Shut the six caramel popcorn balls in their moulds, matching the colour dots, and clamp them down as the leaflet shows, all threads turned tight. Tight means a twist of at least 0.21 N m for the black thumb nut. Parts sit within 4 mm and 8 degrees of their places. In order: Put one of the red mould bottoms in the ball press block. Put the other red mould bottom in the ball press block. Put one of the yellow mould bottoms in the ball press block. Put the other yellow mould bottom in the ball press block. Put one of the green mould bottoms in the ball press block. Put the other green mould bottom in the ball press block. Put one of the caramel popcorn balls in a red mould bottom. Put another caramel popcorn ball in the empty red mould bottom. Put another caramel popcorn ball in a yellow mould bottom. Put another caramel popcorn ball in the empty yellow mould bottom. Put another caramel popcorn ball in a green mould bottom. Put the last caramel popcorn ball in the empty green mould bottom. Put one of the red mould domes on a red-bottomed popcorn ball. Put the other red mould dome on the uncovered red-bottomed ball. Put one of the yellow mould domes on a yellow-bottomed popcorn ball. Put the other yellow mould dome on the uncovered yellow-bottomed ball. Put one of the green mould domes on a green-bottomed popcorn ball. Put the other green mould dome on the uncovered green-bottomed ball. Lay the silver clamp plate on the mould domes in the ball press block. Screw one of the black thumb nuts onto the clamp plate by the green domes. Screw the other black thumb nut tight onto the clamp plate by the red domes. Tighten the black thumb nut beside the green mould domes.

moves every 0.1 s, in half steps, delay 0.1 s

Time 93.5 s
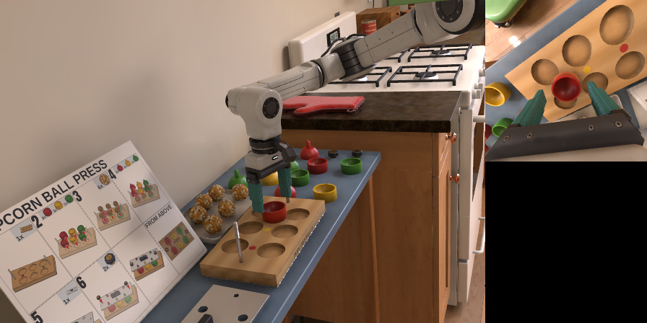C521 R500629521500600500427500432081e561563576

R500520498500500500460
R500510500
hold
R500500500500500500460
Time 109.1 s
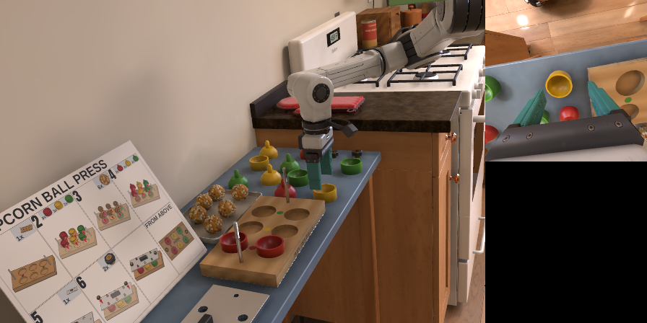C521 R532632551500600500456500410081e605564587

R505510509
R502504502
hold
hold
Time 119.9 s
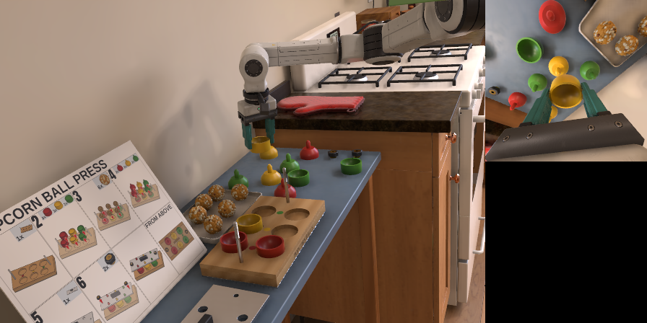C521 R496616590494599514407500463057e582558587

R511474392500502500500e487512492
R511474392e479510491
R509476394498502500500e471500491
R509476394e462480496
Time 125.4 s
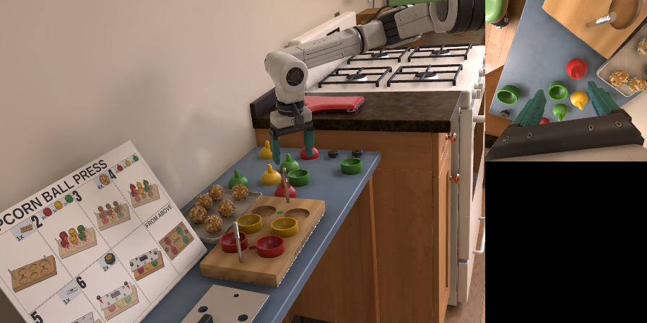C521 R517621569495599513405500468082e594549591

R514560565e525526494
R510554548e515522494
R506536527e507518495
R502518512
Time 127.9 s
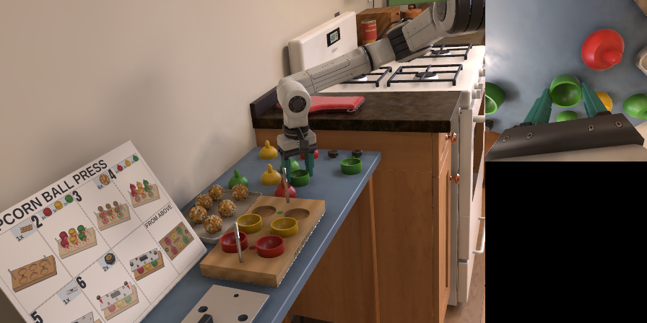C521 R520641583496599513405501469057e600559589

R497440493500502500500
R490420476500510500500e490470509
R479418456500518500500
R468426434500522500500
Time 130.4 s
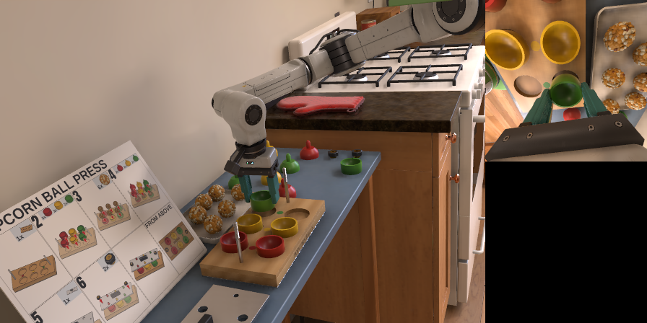C521 R494630531505599513407500537057e554559574

R500506500
R500514502498502502500
R500520502
R500520502
R500518498
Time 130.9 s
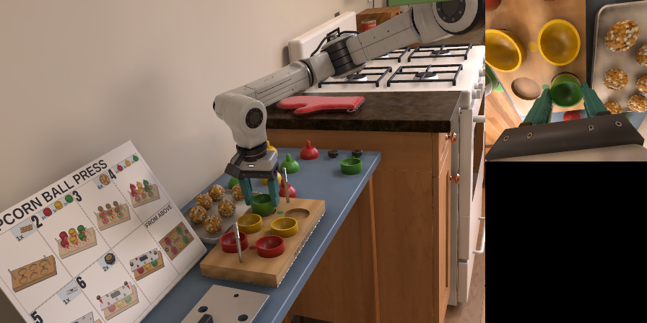C521 R494633531505599512407500538057e555560574

R500514498
hold
hold
R502500500
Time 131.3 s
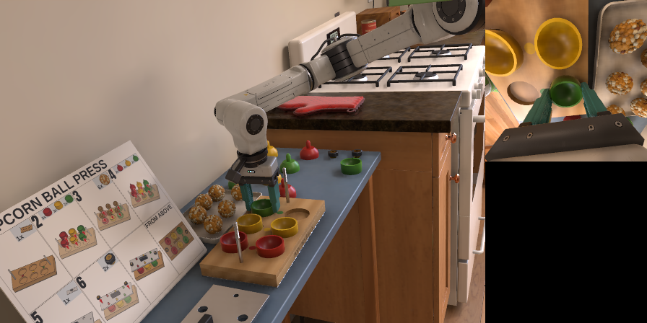C521 R494636531505599512407500538057e555561574

hold
R502500500500500500512
R500500500
hold
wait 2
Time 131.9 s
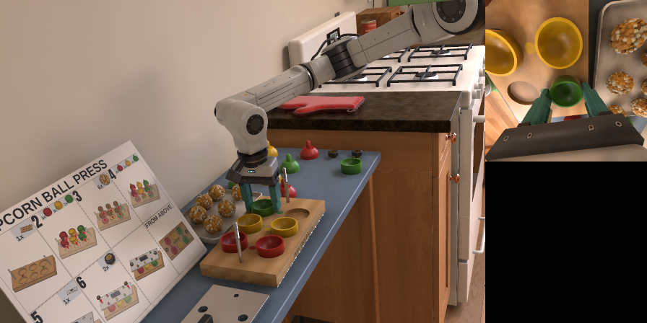C521 R494636531505599512407500538065e555561574

hold
R500494500
R500470500e501492504
R502442500500498500512e500478510
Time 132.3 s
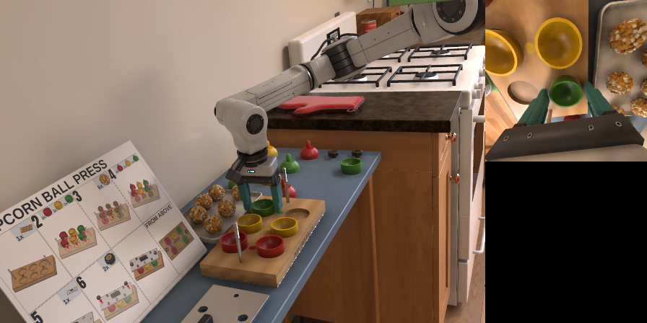C521 R494635531505599512407500538069e555561574

R506416503500494500500e503460519
R509402508498488500500e508452524
R517396519496484501500
R530404529496484501500
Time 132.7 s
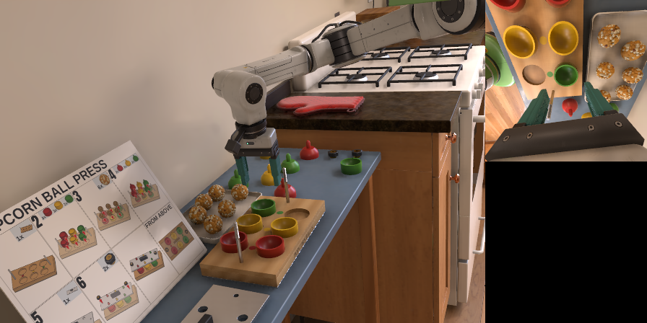C521 R495616532504599511405500532071e556554577

R548424544498484500500
R561448559498482500500
R570478570496482499500
R573504573496484499500e608504536
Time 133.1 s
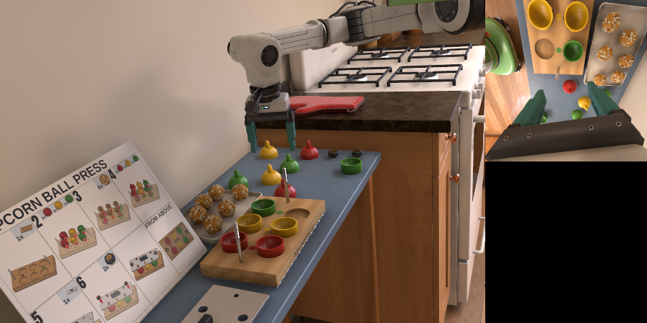C521 R506602543501600510402499519081e568544586

R574526571496484499500
R574538569496482499500
R572546568496482499500
R568550568496484499500
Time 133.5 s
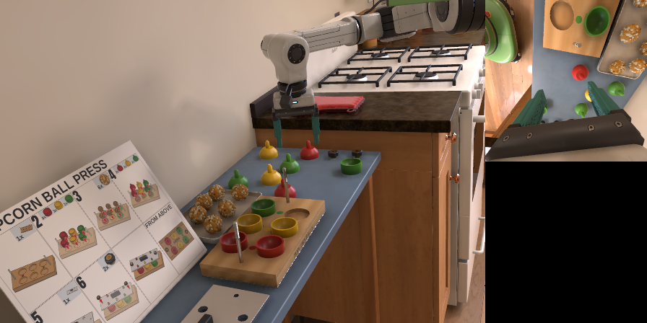C521 R522608558500600507400500506081e592546592

R568550566496484499500
R568550566496482499500e595516491
R568550566496482499500e589516486
R568550566496484499500e584512483
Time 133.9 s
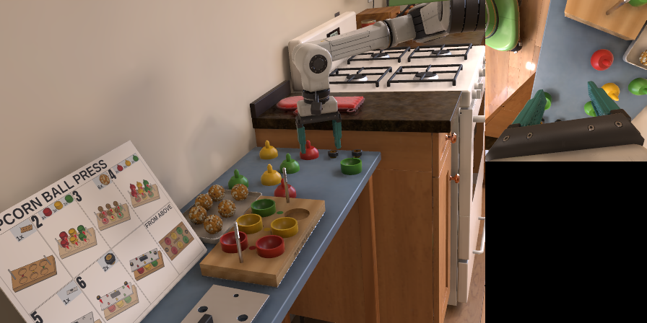C521 R537619572500600503400500493081e614549591

R568550566498484500500e576508482
R568550566498484500500e568506481
R563546559498484500500e556506481
R553538549498488500500e541504484
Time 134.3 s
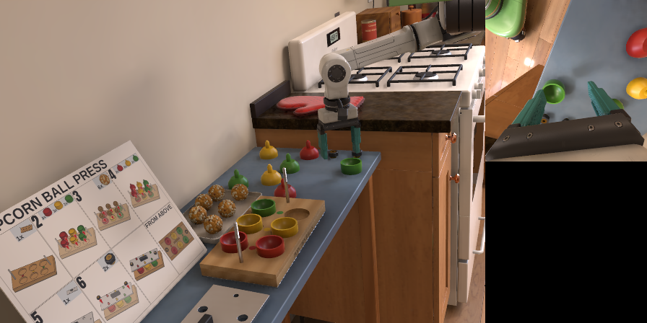C521 R552630586499600501402500481081e631551587

R533524532498494498500e524506490
R517512517
R505504507500500500500
R502500502
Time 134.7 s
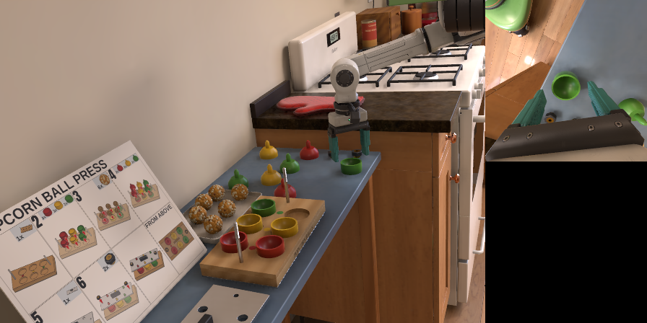C521 R558635592500600500403500477081e637552585

hold
hold
hold
R500518498
R500534498500500500460
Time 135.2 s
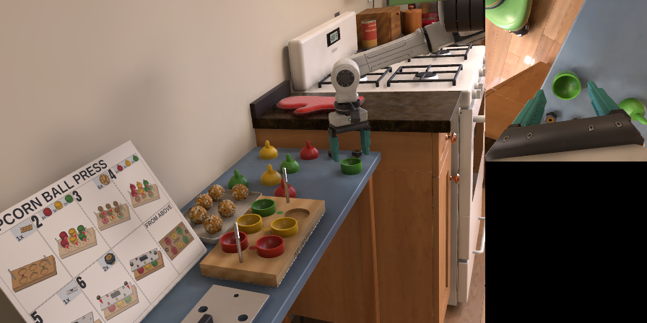C521 R558635592500600500403500477081e637552585

R500534498500500500460
R500522498500500500460
R500510498
R500502500
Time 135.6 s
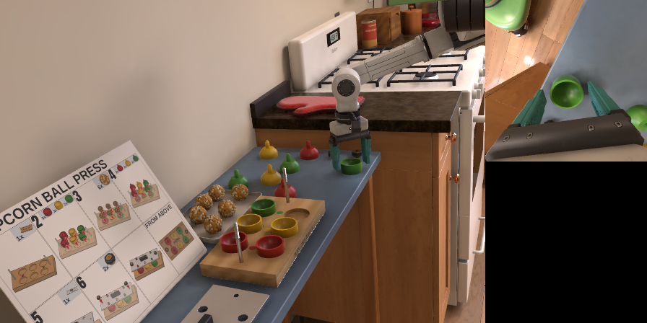C521 R558641591500600500403500477079e636555584

R500500500500500500460
R500500500500500500460
R500500500500500500460
R500500500500500500490
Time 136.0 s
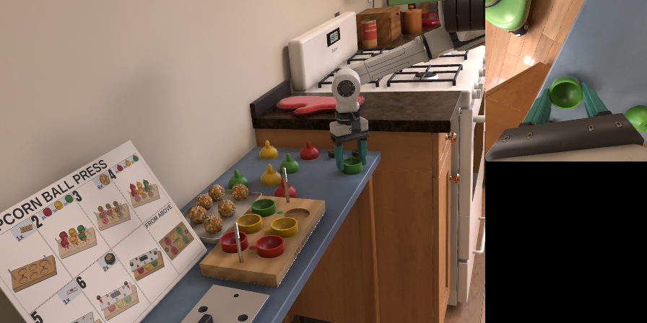C521 R558642591500600500403500477057e636555584

R500500500500500500490
R500500500500500500490
hold
R500494500
R497470493
R493448481
R482454446e493486507
R471472414e476502508
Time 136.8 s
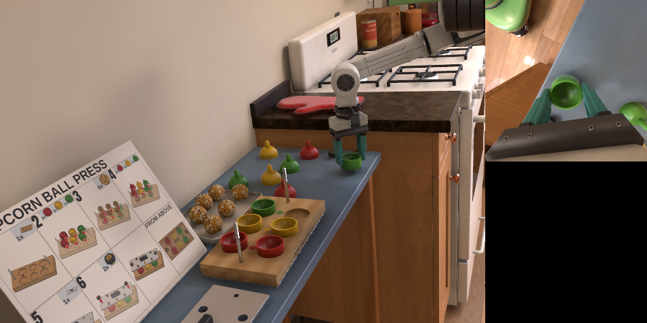C521 R557636590500600500403500477057e636552585

R464484397e462512510
R462488395e452518510
R459488394e438526508
R454488397e426528508
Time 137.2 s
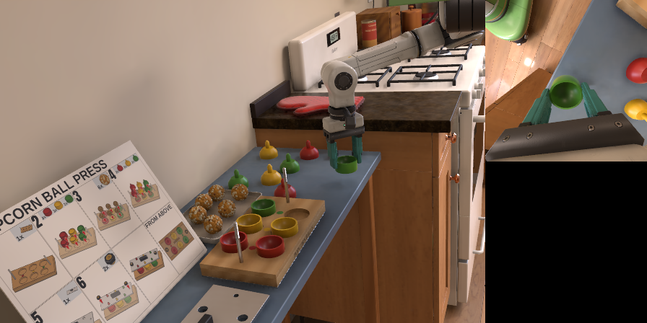C521 R550631570500600500403500477057e629554587

R447488402e412528506
R441490403e398528502
R434490408e390530494
R429490413e385528487
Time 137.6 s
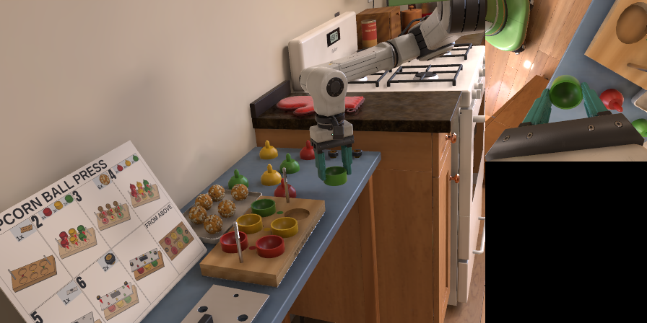C521 R539629548500600500403500477057e610560588

R424490417e382524479
R421492422e385522471
R427502427e396520465
R435512437e414518466
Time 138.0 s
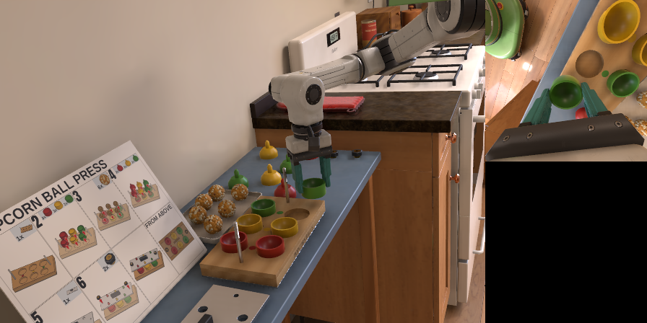C521 R522627531501600500403501477057e585565584

R460514459e447514475
R483514483e480510487
R494508497
R500504500
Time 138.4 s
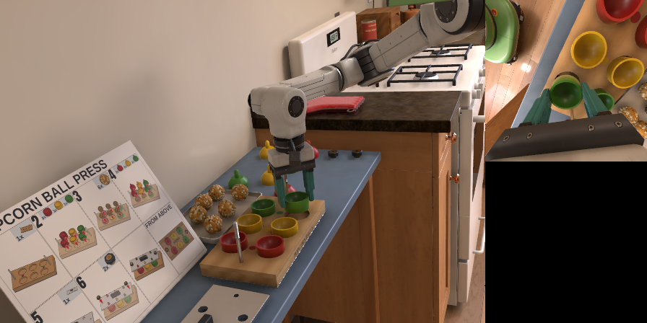C521 R513630522500600500403500477057e572568579

hold
hold
hold
R500508500
R500516500
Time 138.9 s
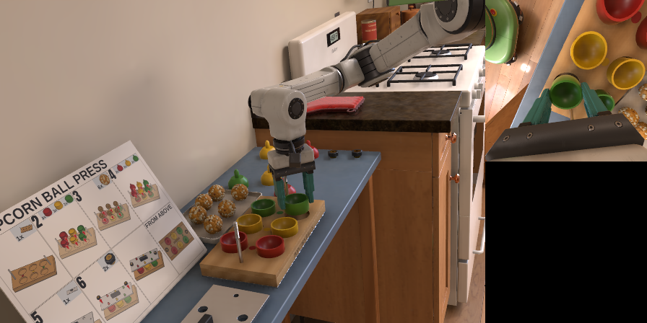C521 R513631521500600500403500477057e573569579

R500518500
R500516500
R500516500
R500514500
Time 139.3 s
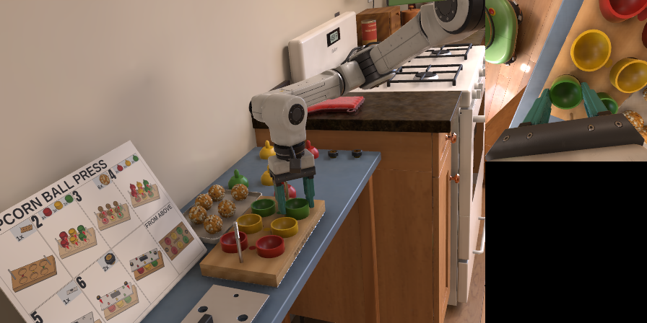C521 R513634521500600500403500477057e573570578

R500508500
hold
hold
R500502500500500500512
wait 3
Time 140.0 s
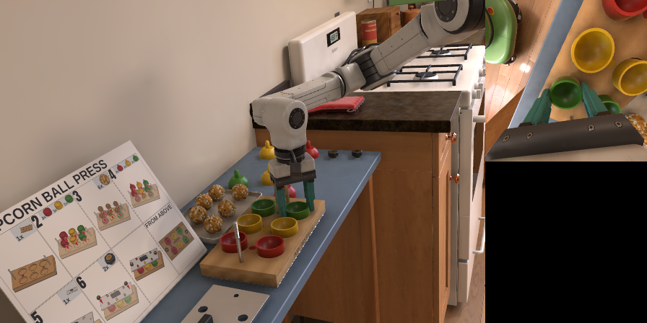C521 R513636522500600500403500477057e573571578

hold
hold
R500484500
R496460499
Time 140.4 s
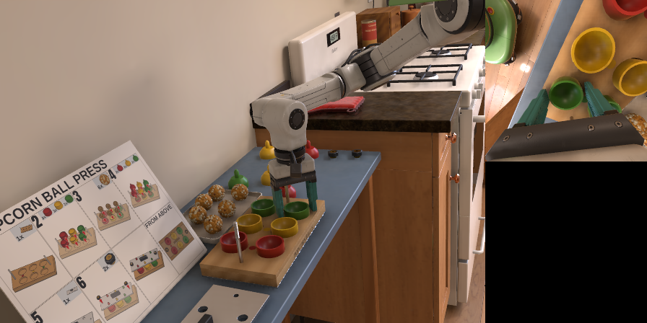C521 R513636522500600500403500477069e573571578

R476450500500500500493e477480502
R443458503e455482489
R416474503500500500500e437482478
R402486502e430482470
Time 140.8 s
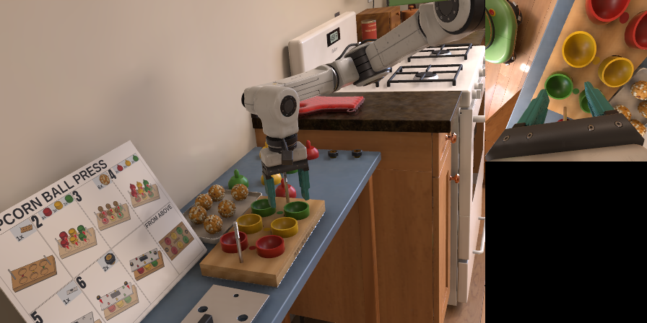C521 R507628522500600500403500477069e568567578

R398492504e431484466
R398494504
R398498504
R398502504
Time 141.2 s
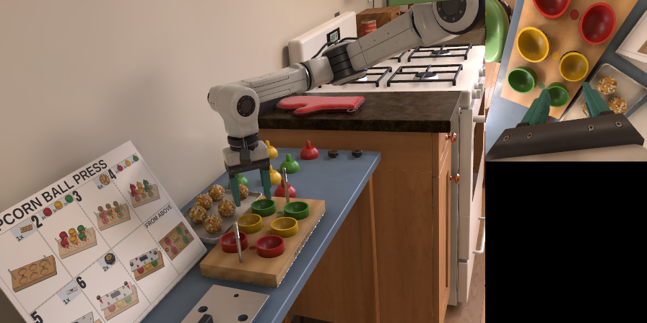C521 R486626523501600500403501477062e553563571

R410508504
R429516503
R451518502
R475514502
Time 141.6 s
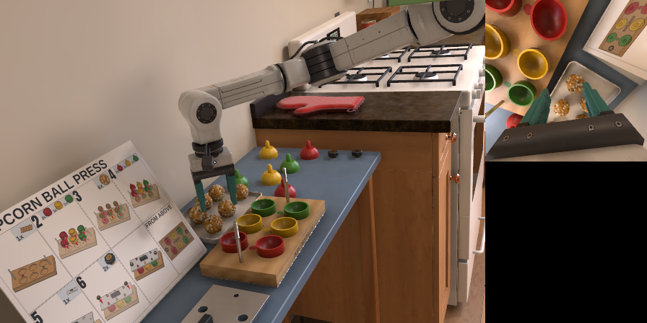C521 R467627524501600500403501477062e540560561

R492508501
R498502502
hold
hold
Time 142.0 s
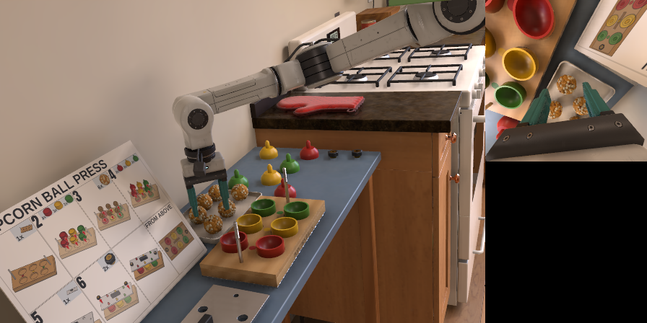C521 R463629524500600500403500477062e538560559

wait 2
R500516502500500500497
R500532502
R500538502
R500536500500500500497
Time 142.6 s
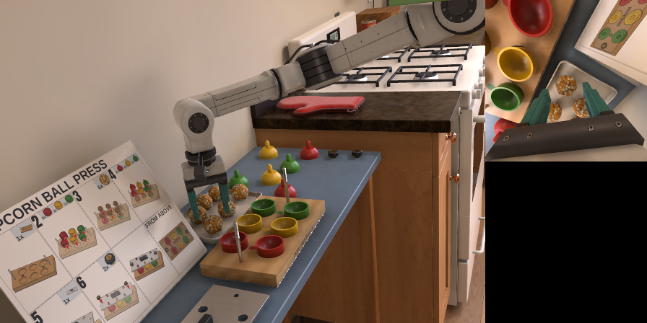C521 R463633524500600500403500477060e538562558

R500528500
R500518500500500500497
hold
R500502500500500500497
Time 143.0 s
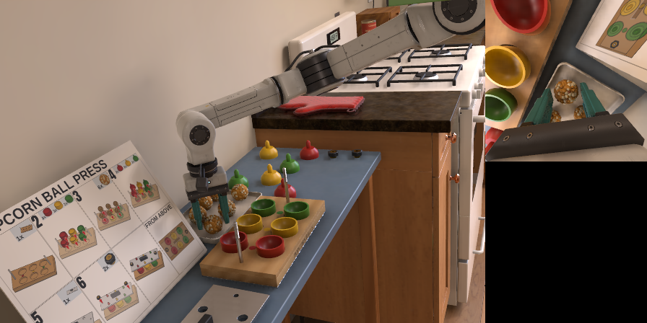C521 R463639524500600500403500477054e538564556

hold
R500498500500500500497
hold
R500498500500500500497
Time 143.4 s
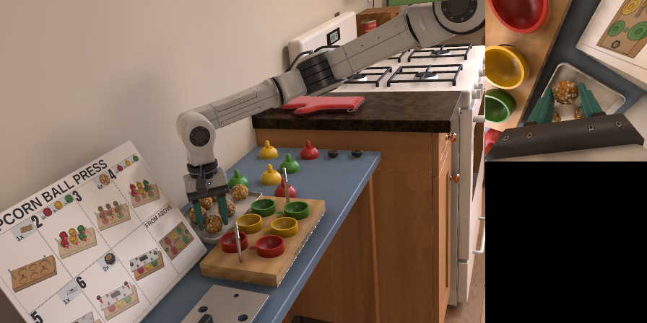C521 R463639524500600500403500477048e537564556

hold
R502498500500500500497
hold
R500498500500500500497
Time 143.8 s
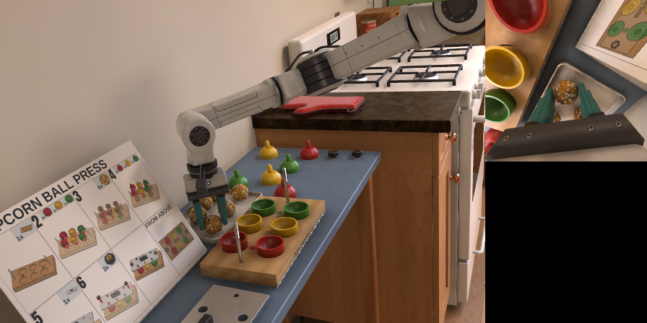C521 R463639524500600500403500477045e538564556

R500500498500500500497
R500500498500500500497
R500482498e505498505
R503452496500500500497e502484512
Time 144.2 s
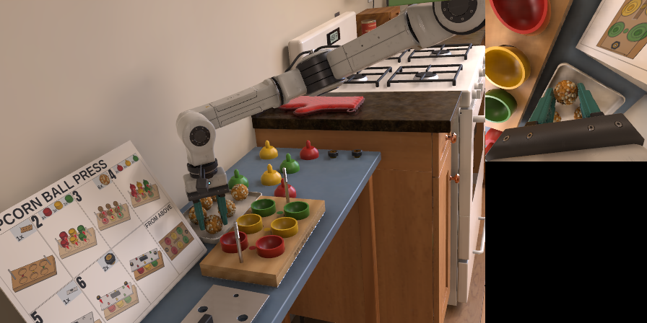C521 R463639524500600500403500477044e537564556

R511434480e501476516
R524430451e500478512
R535440425500500500500
R543458410
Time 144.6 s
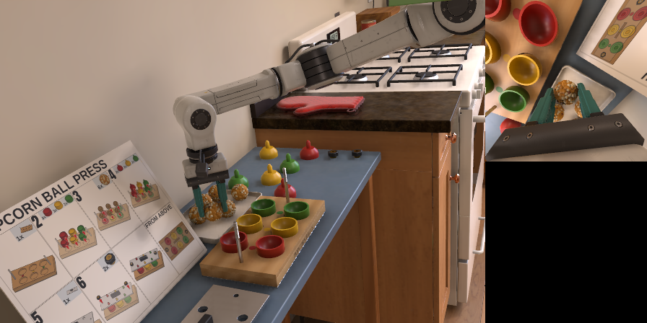C521 R466627519500600500403500477044e538560559

R546482406
R543498410
R534508431
R519512460
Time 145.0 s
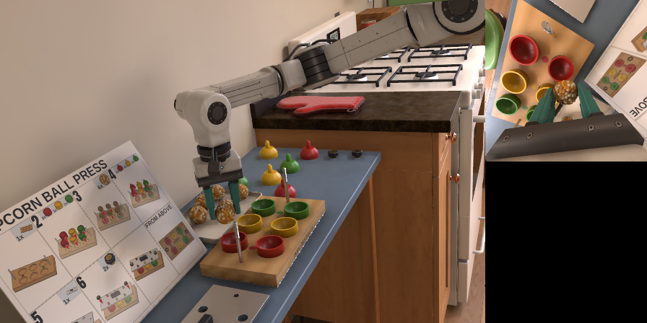C521 R474622500500600500403500477044e535560556

R508512485
R503506494
hold
hold
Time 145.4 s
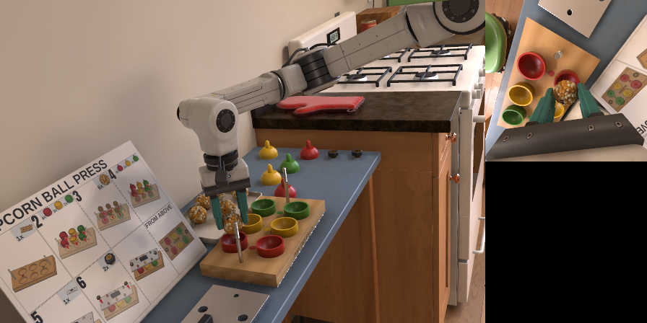C521 R477624494500600500403500477044e534562554

hold
hold
R498512502
R496524501
R498528502
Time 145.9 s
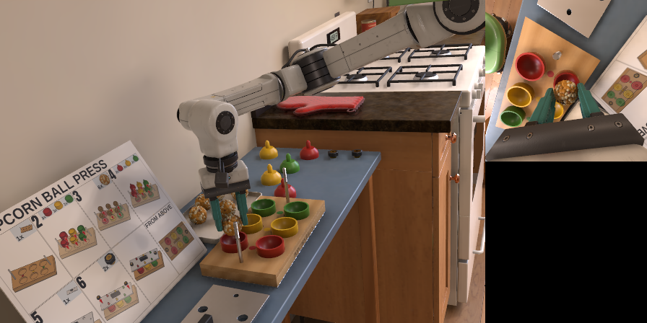C521 R477626494500600500403500477044e534562554

R500526500
R500524500
R500518500500500500512
R500508500
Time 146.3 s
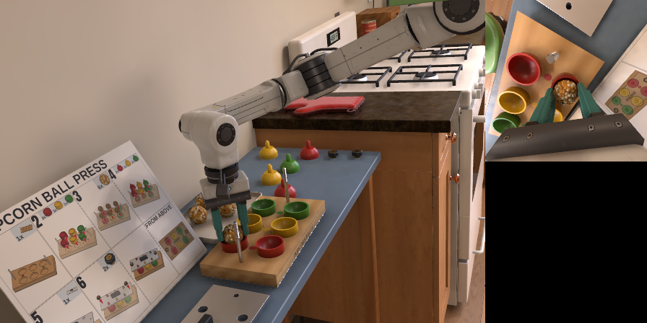C521 R476632495500600500403500477044e535565552

hold
hold
hold
R500500500
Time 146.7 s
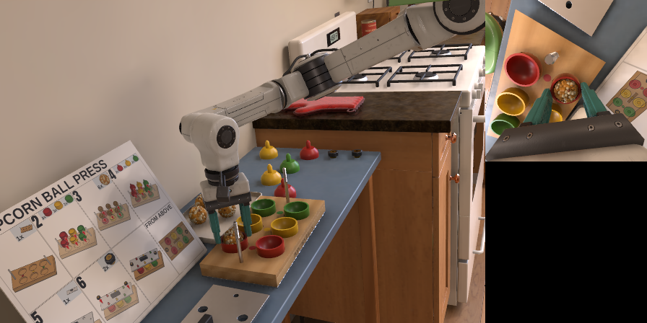C521 R476632494500600500403500477056e535565552

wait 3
R501470504500500500506e503494509
R500444514500498500500
R495456544500486500500
R491484569500472500500
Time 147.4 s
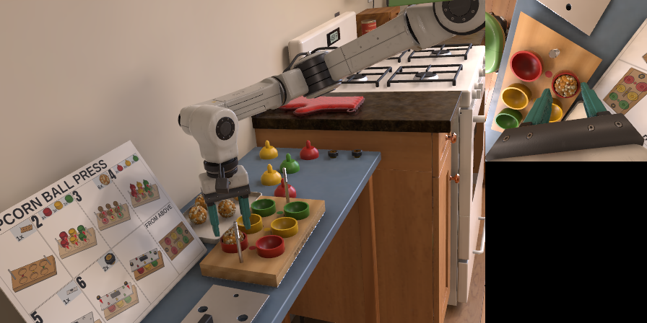C521 R476626496500600500403500477059e535563554

R490502584500464500500
R490508584500462500500
R490510586500462500500
R490510586500460500500
